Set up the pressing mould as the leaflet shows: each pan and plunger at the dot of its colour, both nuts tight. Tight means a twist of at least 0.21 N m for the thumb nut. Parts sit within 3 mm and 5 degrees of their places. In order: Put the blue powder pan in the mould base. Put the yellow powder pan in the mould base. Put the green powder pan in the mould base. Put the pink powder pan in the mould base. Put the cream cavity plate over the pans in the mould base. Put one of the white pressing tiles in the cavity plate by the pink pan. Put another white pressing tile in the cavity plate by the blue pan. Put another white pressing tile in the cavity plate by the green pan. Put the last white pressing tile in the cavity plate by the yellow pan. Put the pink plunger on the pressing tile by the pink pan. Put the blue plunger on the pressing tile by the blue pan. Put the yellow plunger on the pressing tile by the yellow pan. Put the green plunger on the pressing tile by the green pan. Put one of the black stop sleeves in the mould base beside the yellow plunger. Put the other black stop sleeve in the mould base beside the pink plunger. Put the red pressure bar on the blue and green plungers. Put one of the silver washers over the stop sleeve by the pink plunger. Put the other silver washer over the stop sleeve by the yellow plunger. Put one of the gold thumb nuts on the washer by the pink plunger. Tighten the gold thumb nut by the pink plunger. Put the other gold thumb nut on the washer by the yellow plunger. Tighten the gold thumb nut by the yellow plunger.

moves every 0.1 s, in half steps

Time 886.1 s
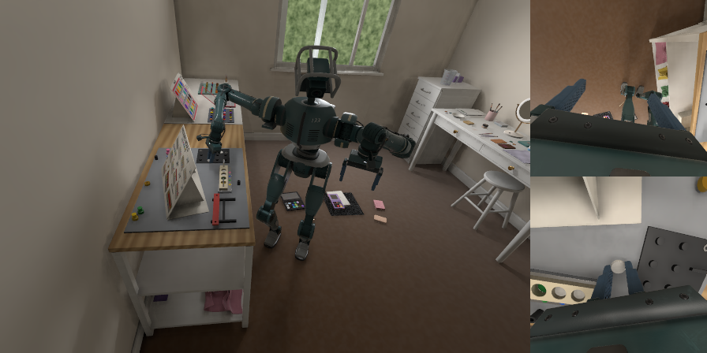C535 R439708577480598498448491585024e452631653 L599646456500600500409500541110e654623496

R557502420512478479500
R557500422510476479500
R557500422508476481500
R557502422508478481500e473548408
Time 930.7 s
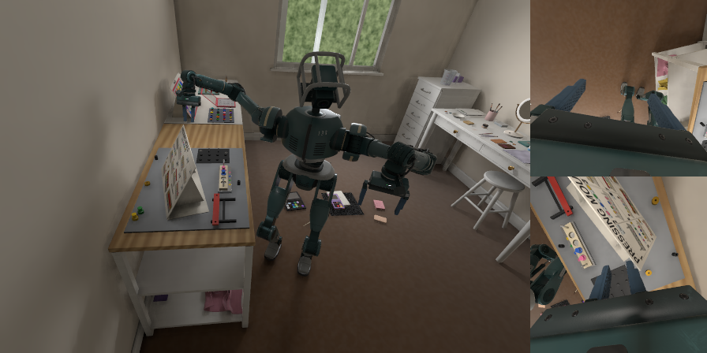C535 R414646575497596473400499509028e470623632 L608646423500600501406500535110e661623466

hold
B502501500
hold
hold
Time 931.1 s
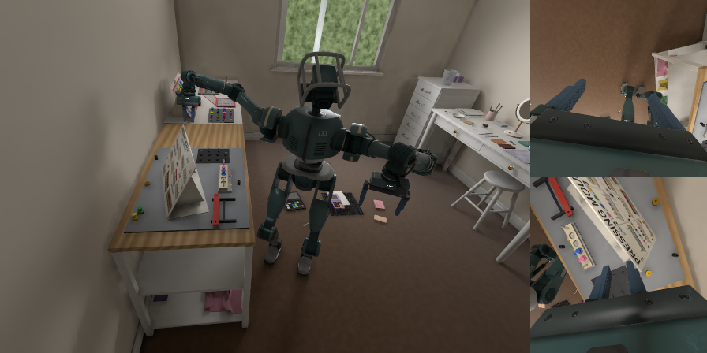C535 R414646574497596473400499509028e470623632 L608646422500600500406500535110e661623465

hold
B501500501
B502500501
B504501501
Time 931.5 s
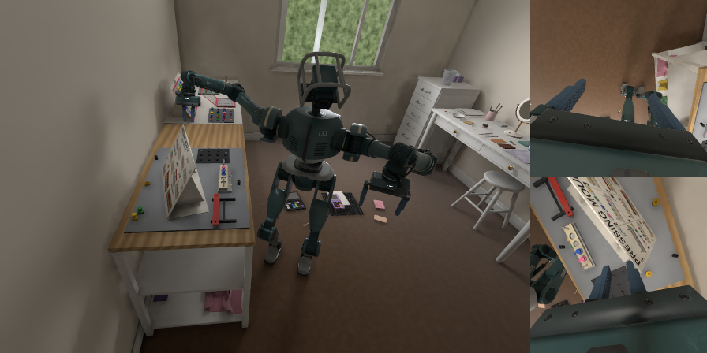C535 R414646573497596473400499509028e470623631 L608646422500600500406500535110e661623465

B506503502
B508504502
B508503502
B507503502
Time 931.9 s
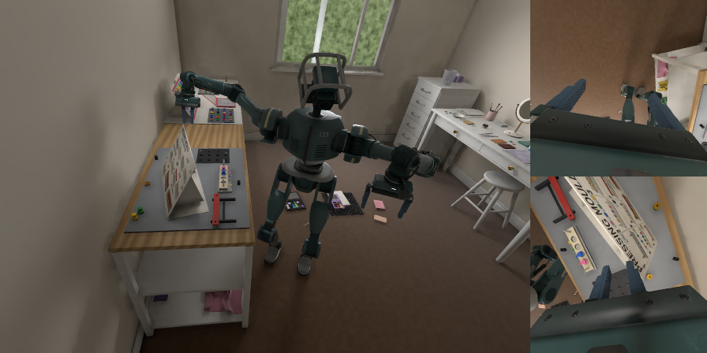C535 R414646569497596473400499509028e470623627 L609646419500600501406499534110e661623462

B506502502
B504501501
hold
hold
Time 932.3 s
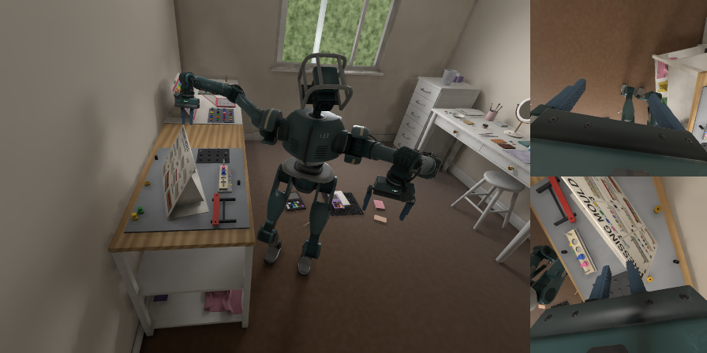C535 R414646567497596473400499508028e470623625 L610646417500600501406500534110e662623461

hold
B501501500
hold
B502501501
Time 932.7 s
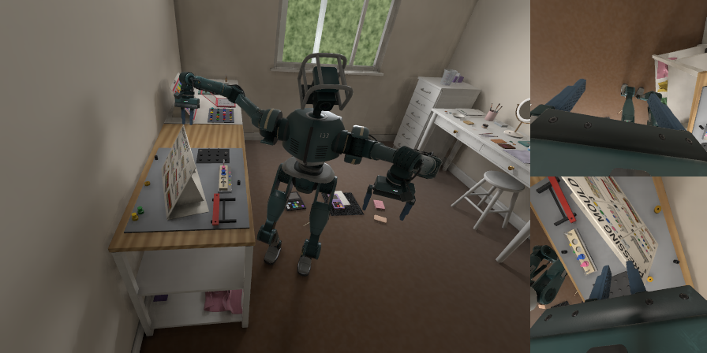C535 R414646566497596473400499508028e470623624 L610646417500600501406500534110e662623460

B502501501
B502501501
B502501501
B503501501
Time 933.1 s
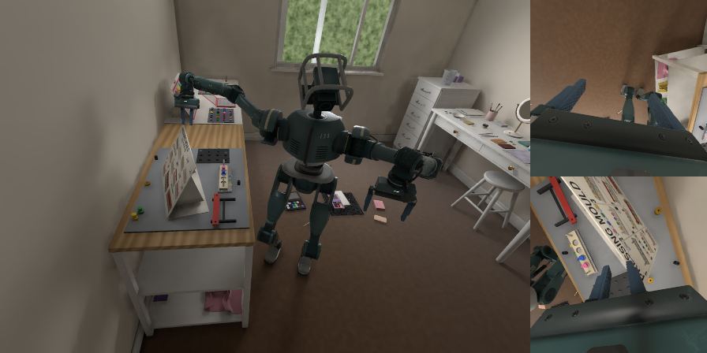C535 R414646565497596473400499508028e470623623 L610646416500600500406500533110e662623460

B503501501
B503501501
R500500500 B504501501
B504502501
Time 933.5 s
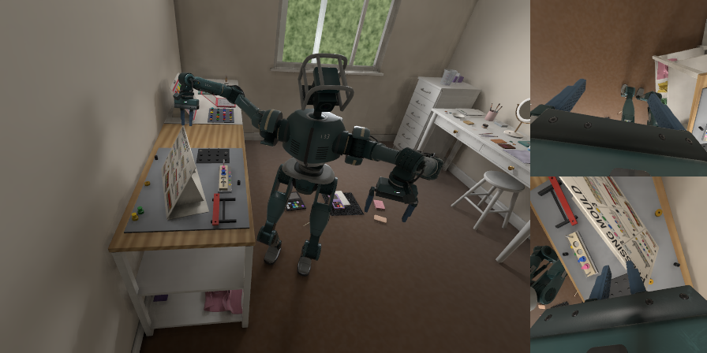C535 R414646563497596473400499508028e469623621 L611646414500600500406500533110e662623458

B504502501
B504502501
B504502501
B505502501
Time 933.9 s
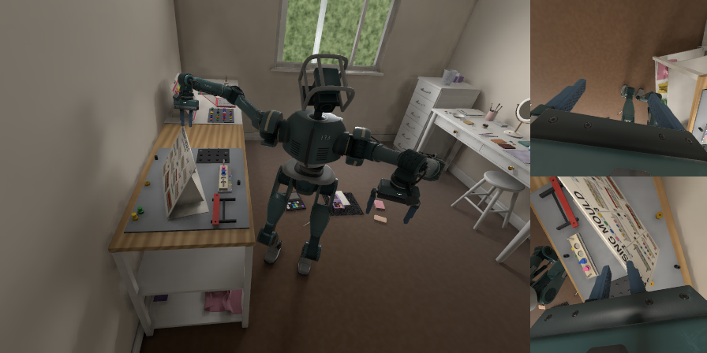C535 R414646561497596473400499507028e469623619 L611646413500600500406500533110e663623457

B505501501
B505501501
B505502501
B505502502
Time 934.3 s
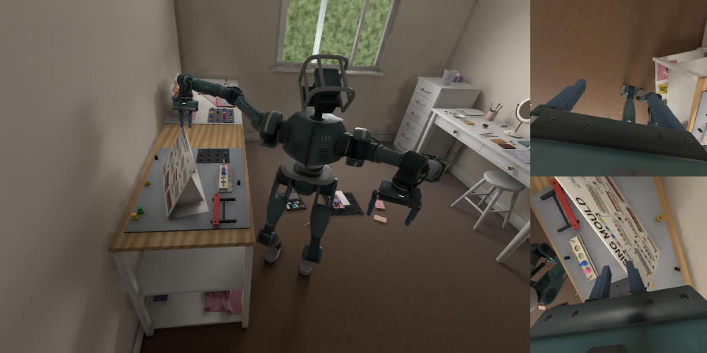C535 R414646558497596473400499507028e469623616 L611646410500600500405500533110e663623455

B505502502
B504502501
B505502501
B505502501
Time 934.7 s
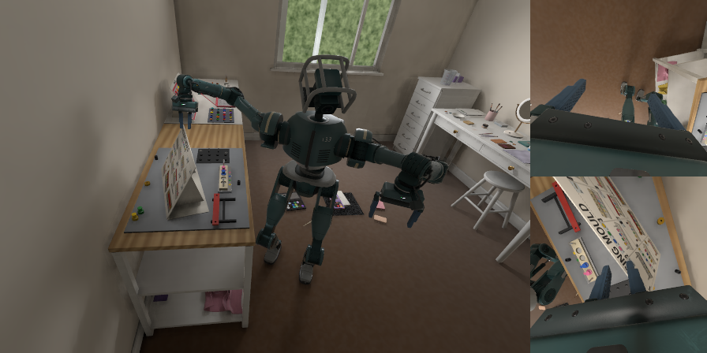C535 R414646555497596472400499507028e469623613 L612646408500600500405500532110e664623453

B505502502
B505502502
B505502501
B504502501
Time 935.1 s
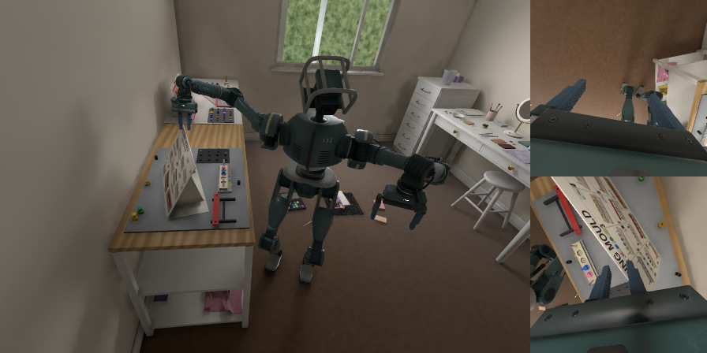C535 R414646551498596473400499506028e469623611 L613646406500600500405500532110e664623451

B504502501
B504502501
B504502501
B504502501
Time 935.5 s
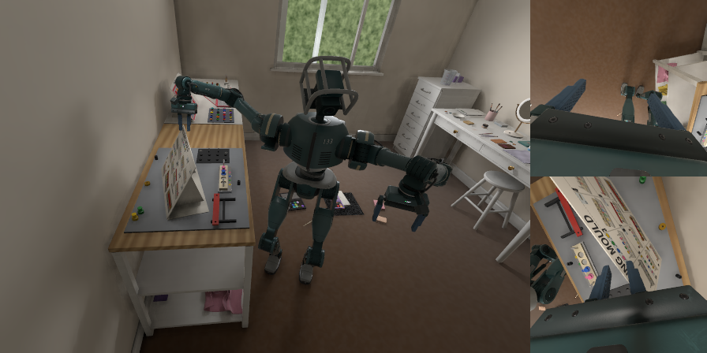C535 R414646549498596473400499506028e469623608 L614646404500600500405500531110e665623449

B504501501
B504501501
B503501501
B503501501
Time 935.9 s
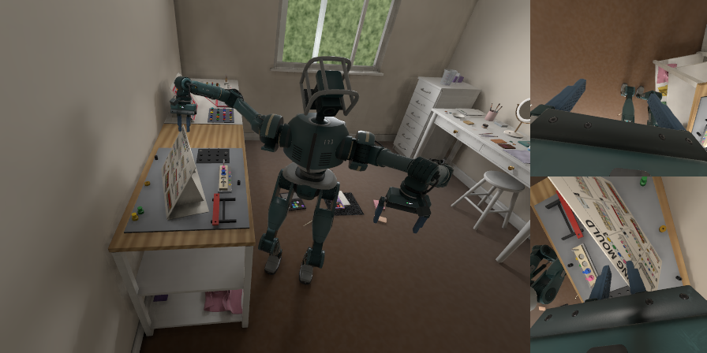C535 R414646546498596473400499506028e469623606 L614646402500600500405500531110e665623448

B503501501
B502501501
B502501501
hold
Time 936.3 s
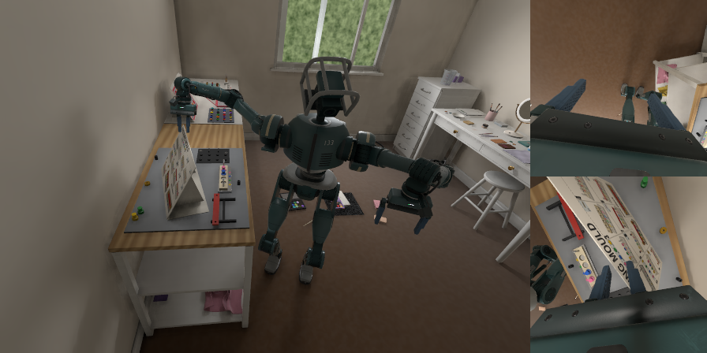C535 R414646545498596472400499505028e468623605 L615646401500600500405500531110e666623447

B502501500
hold
hold
hold
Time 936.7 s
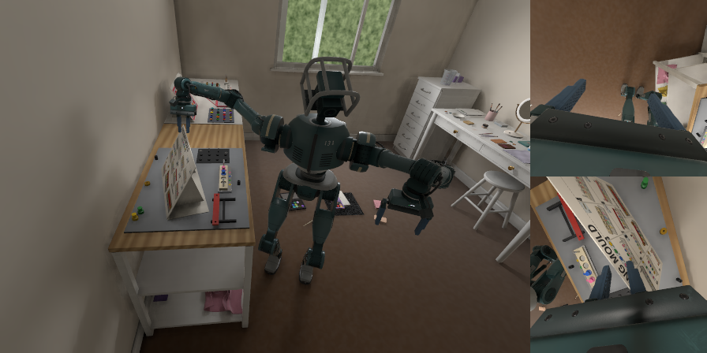C535 R415646544498596473400499505028e469623604 L615646401500600501405500531110e666623446

hold
B501500501
B502501501
B503501501
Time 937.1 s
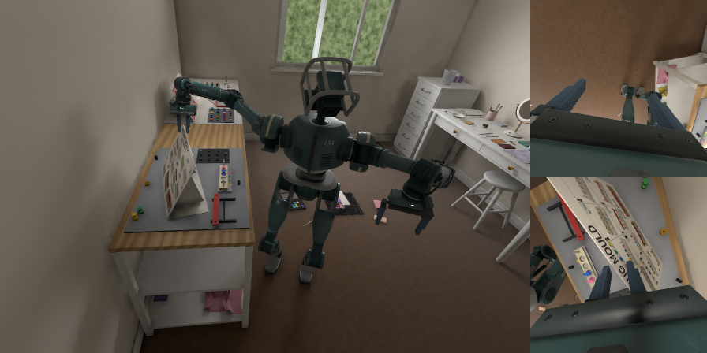C535 R414646544498596472400499505028e468623603 L615646400500600500405500531110e666623446

B504502501
B505502501
B506502501
B507503502
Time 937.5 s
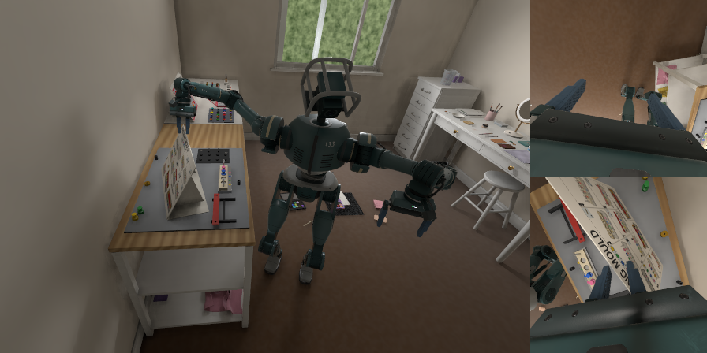C535 R415646541498596472400499505028e468623601 L616646399500600500405500530110e666623444

B508503502
B508503502
B508504503
B509504503
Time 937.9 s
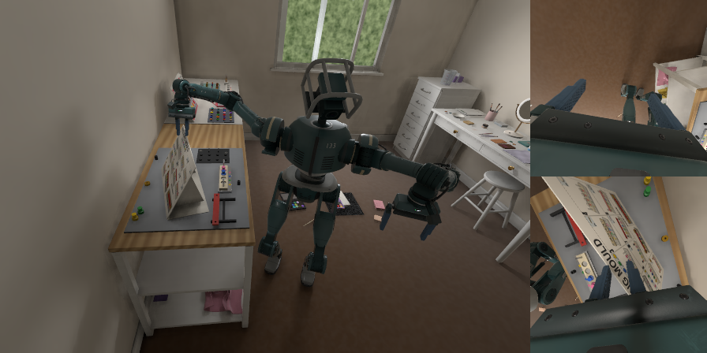C535 R415646536498596472400499504028e468623596 L617646395500600500404500530110e667623441

B510504503
B510504502
B509504502
B509503503
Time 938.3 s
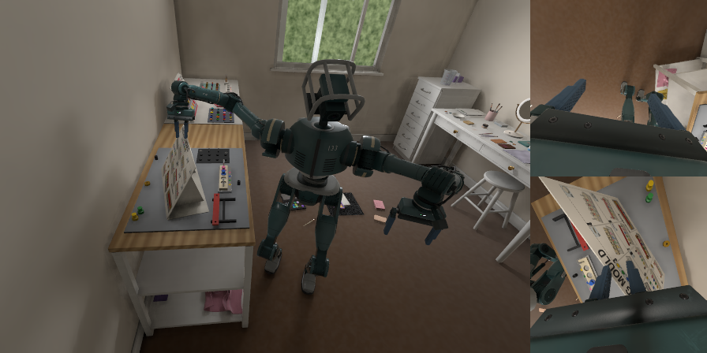C535 R415646530498596472400499503028e468623591 L619646390500600500404500529110e668623437

B509503503
B509504503
B509504502
B508503502
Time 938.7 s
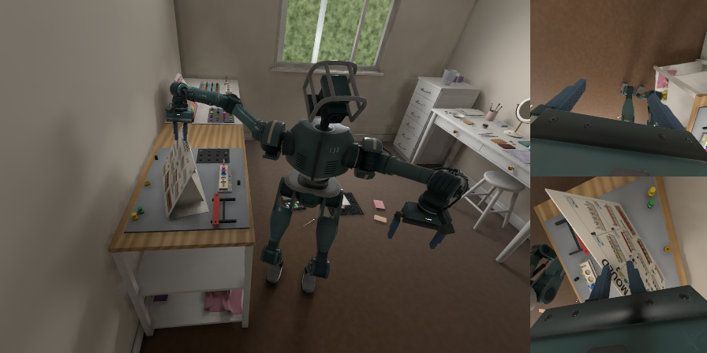C535 R416646525499596472400499502028e468623586 L620646387500600500404500528110e670623433

B507503502
B506503502
B505502502
B504501501
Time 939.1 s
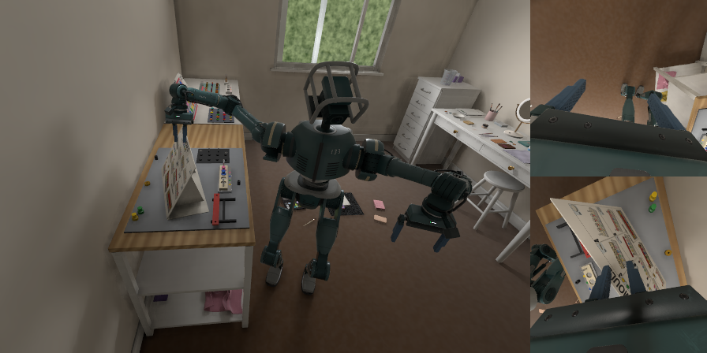C535 R416646520499596473400499502028e468623582 L622646384500600501404499527110e671623431

B504501501
hold
B501501500
B502501500
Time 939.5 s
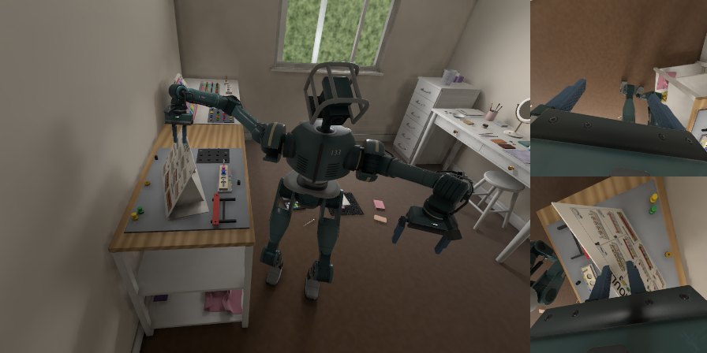C535 R416646519499596473400499502028e468623581 L622646383500600501404500527110e671623430

B509504503
B519508506
B529512508
B538515510
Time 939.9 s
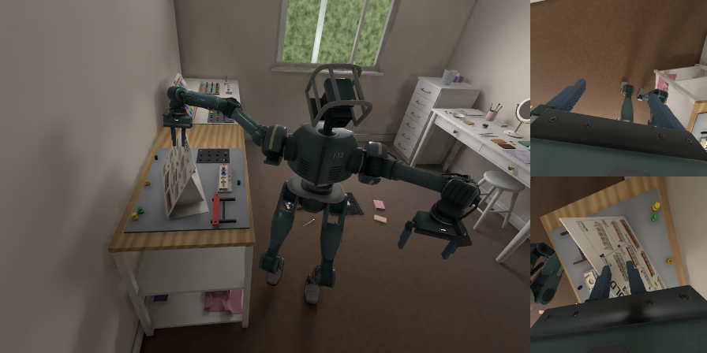C535 R417646508499596472400499500028e468623571 L625646375500600500403500526110e673623423

B545518512
B551521514
B555524516
B558525517
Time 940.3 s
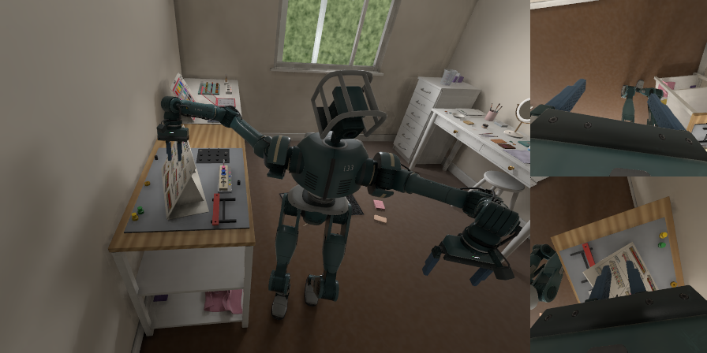C535 R421646478501596472400499496028e469623542 L634646354500600500402500522110e680623404

B560525517
B559525517
B557524516
B552521514
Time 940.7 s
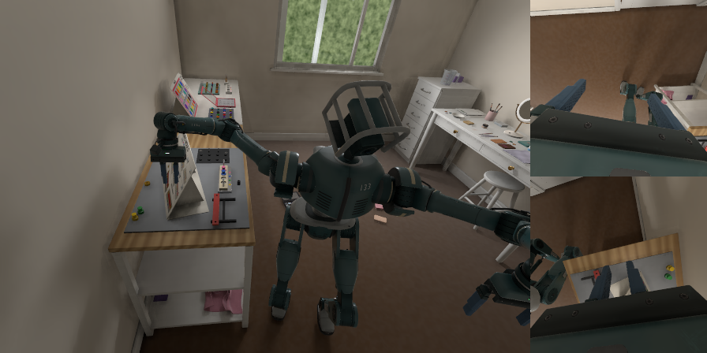C535 R426646445502596473400499491028e472623508 L645646331500600500401500517110e690623381

B546519513
B538516511
B530513509
B521508506
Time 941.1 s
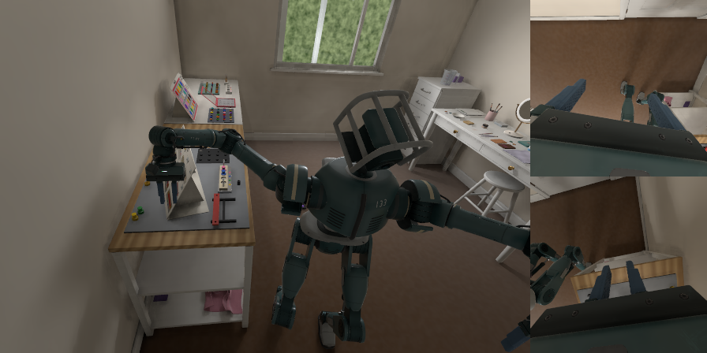C535 R432646417503596473401499487028e474623486 L655646312499600501401499513110e697623366

B511504503
hold
hold
hold
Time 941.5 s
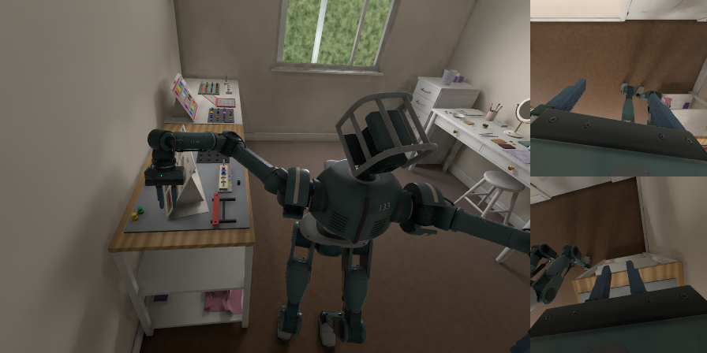C535 R433646413503596473401499487028e475623482 L657646310500600500401500513110e698623364

hold
hold
hold
R485514511504496504506
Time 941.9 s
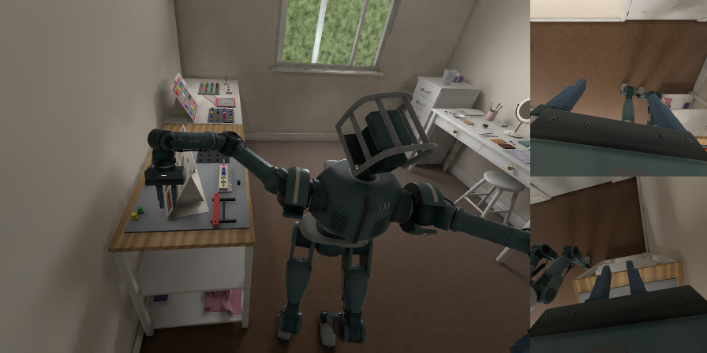C535 R433646413503596473401499487028e475623482 L657646310500600500401500513110e698623364

R468530525511492509500
R451546539515486513500
R440558550519482514500
R433566555522482516500
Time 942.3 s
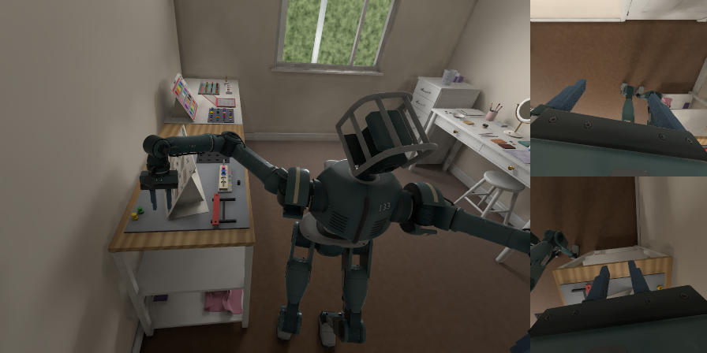C535 R423656421497599483403493476034e475624482 L657646310500600500401500513110e698623364

R431566557522482516500
R431564557524480516500
R431564555526480516500
R431566555525480514500
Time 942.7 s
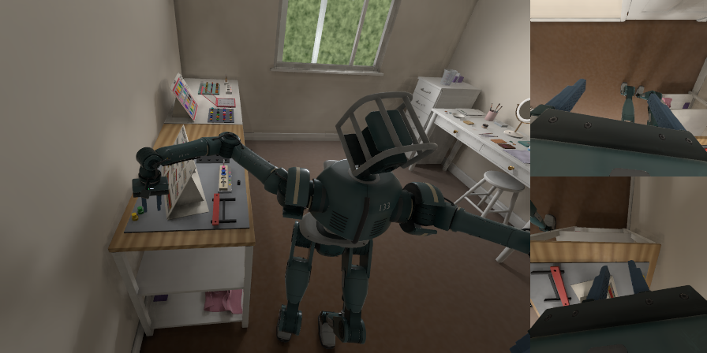C535 R408670434487599500409488461034e474624481 L657646310500600500401499513110e698623364

R431566555525482514500e484512483
R431564555525482514500e482516482
R431562555525482512500
R431562555527482509500
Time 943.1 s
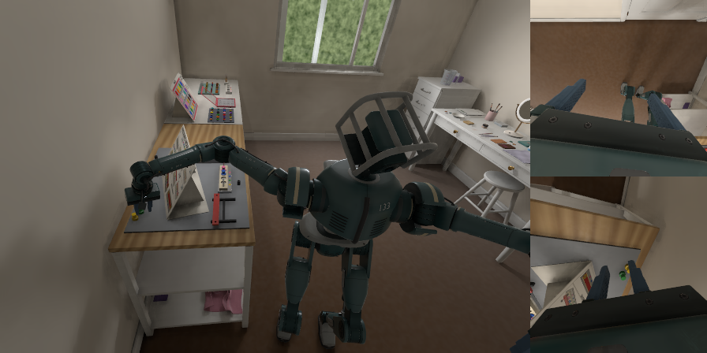C535 R392685446477596516417489446034e469627476 L657646310500600500401499513110e698623364

R431564555527482509500
R433562553527482509500
R436556548525482510500
R451542537519486506500
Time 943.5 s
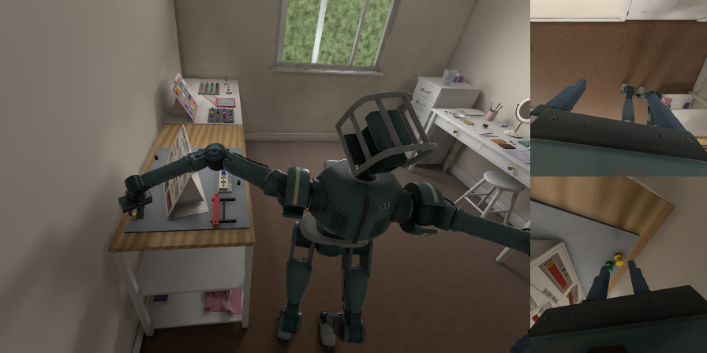C535 R378699458468590531425497434034e464631467 L657646310500600500401500513110e698623364

R468528523513492505500
R483512510
R494502503502500502500
R500500500
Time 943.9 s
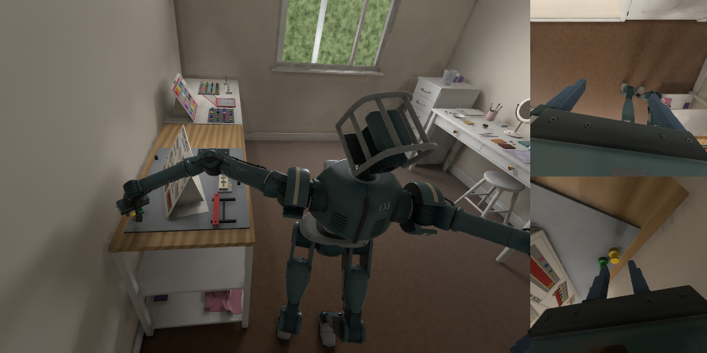C535 R373702462465587535428499431034e462633464 L657646309500600500401500513110e698623364

hold
hold
hold
hold
R497512510
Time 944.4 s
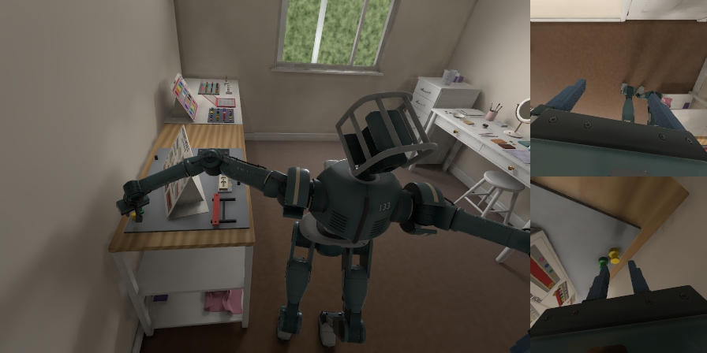C535 R373703462465587535428499431034e462633463 L657646309500600500401500513110e698623364

R492526521
R487536527
R487536527
R488530523
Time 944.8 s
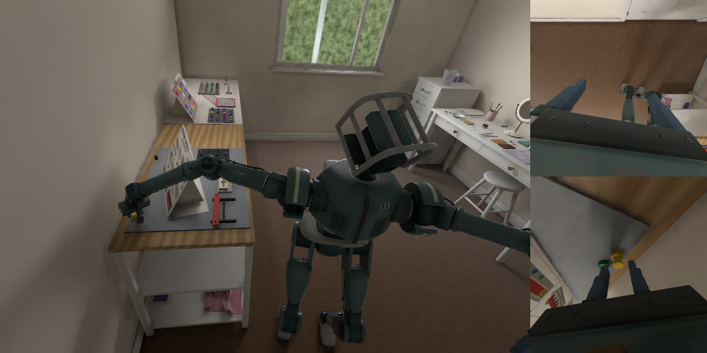C535 R371710468465587536427499431034e460637460 L657646310500600500401500513110e698623364

R489524515
R493520509
R493516507
R494510505
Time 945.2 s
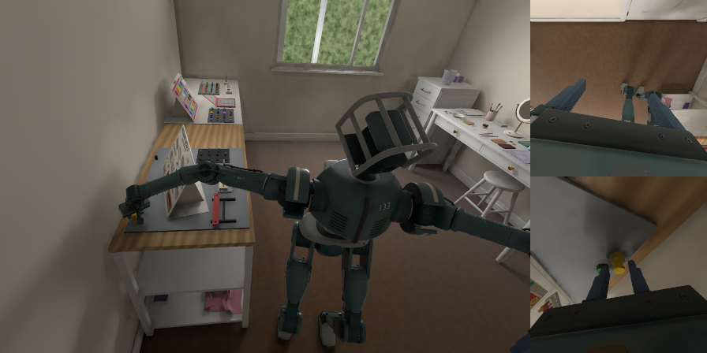C535 R369714470465587536428499431034e459640456 L657646310500600500401500513110e698623364

hold
hold
R502498500500498500483
hold
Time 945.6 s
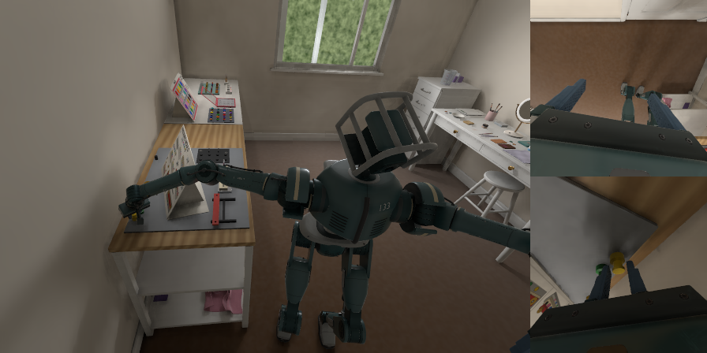C535 R369714470465587535428499430024e459641456 L657646309500600500401500513110e698623364

R500500502
hold
R498500500500502500495
hold
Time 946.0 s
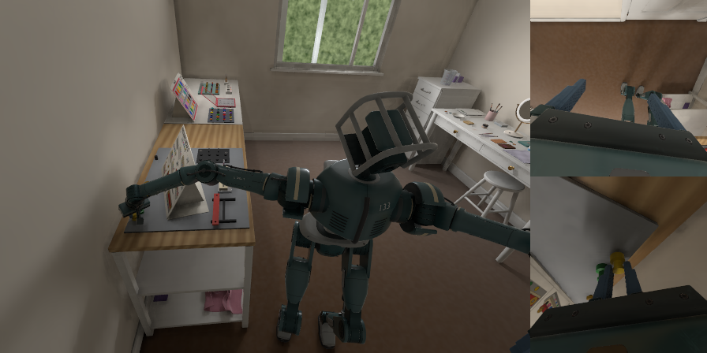C535 R369714470465587535428499431020e458641456 L657646310500600500401500513110e698623364

hold
hold
R502488500
R502470500e504492522
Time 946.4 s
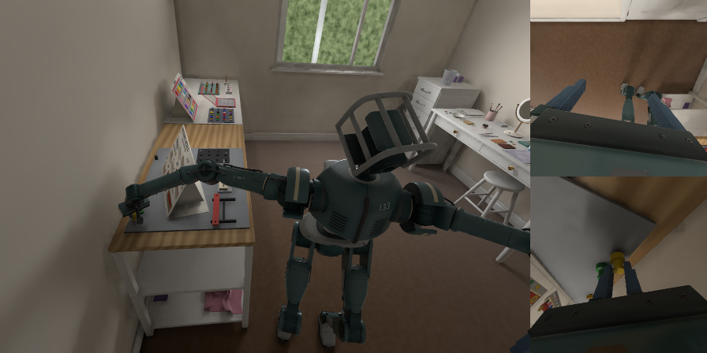C535 R369712470465587536428499431020e459640457 L656646309500600500401500513110e698623364

R500446502
R500430500
R500420502
R498422500
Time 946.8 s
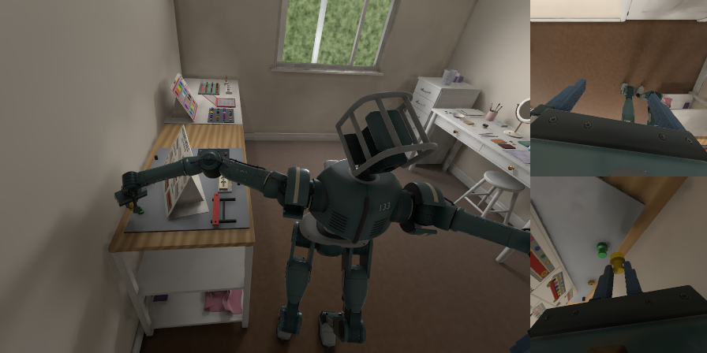C535 R369697470465587535428499431020e461635462 L657646309500600500401500513110e698623364

R498440500
R500464500
R500484500
hold
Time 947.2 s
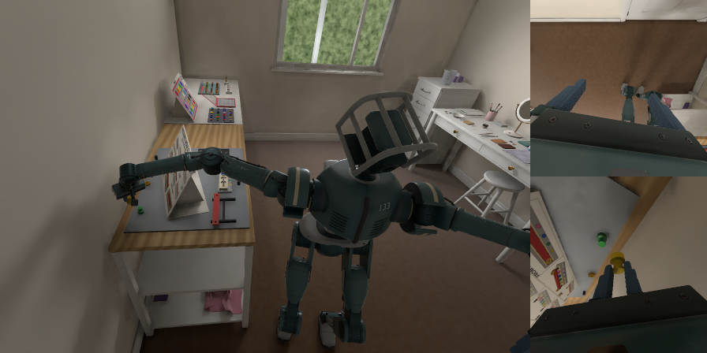C535 R369690470465587535428499431020e462632463 L657646310500600500401500513110e698623364

hold
R500500500
B499500500
B496499500
B491498500
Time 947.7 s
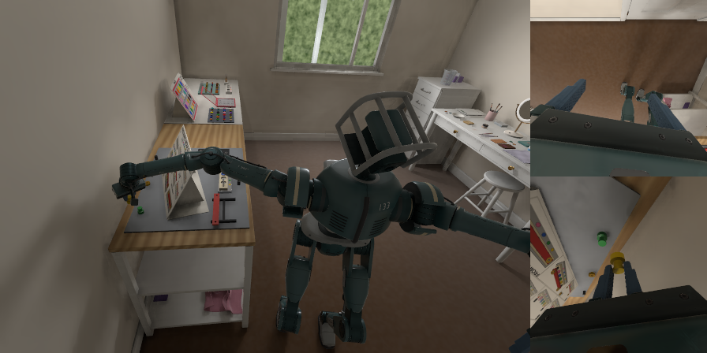C535 R369689471465587536428499431020e461632464 L657646310500600501401500513110e698623364

B485496500
B479495499
B474494499
B468492500
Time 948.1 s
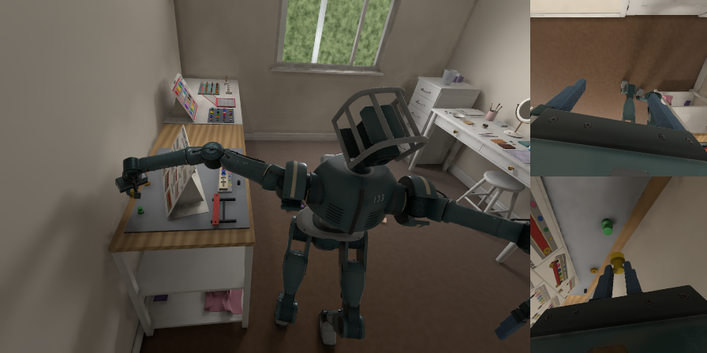C535 R368690480465587536427499431020e461632473 L655646319500600501401500513110e697623373

B462491500
B457490499
B453489499
B449488499
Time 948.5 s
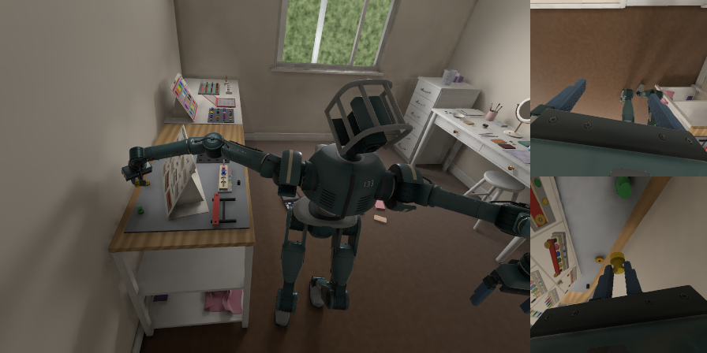C535 R366690499465587536427499431020e459632492 L653646338500600500401500513110e695623392

B444487499
B440485499
B438485499
B436485499
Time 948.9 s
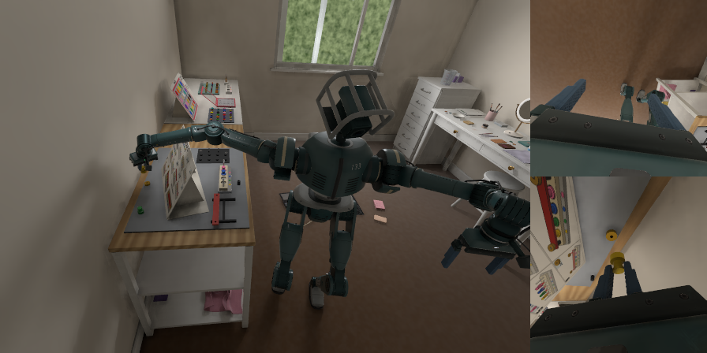C535 R363690530466587536427499431020e456632519 L649646368500600501401500513110e692623418

B433484499
B432484499
B431484499
B431483499
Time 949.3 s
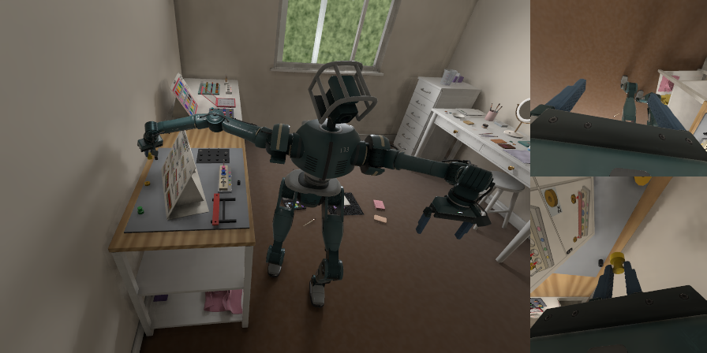C535 R360690563466587536427499432020e453632551 L646646399500600500401500514110e688623449

B431483499
B431484499
B433484498
B434484498
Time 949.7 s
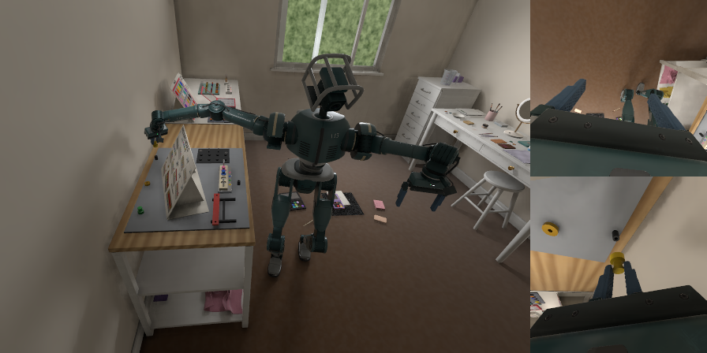C535 R357689595466587536427499432020e450632583 L642646430500600500401499514110e685623480

B436485499
B438486499
B442486499
B446487499
